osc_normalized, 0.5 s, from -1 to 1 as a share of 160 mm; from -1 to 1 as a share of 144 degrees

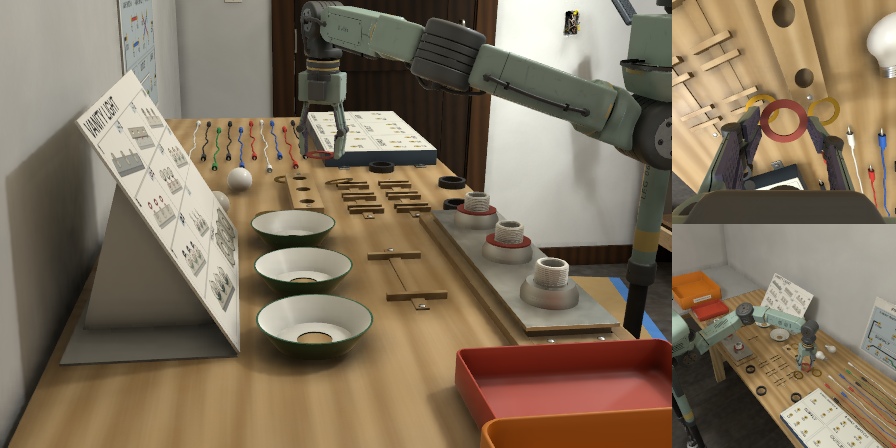R 677 -411 925, 1 -1 -100, 87 -49 1, 60. Base. Camera 1029 1040 1253, -24 -92 -31, -97 25 1

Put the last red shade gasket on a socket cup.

[-0.160, 0.849, 0.101, 0.000, 0.000, 0.000, 0.02, 0.000, 0.000, 0.000]
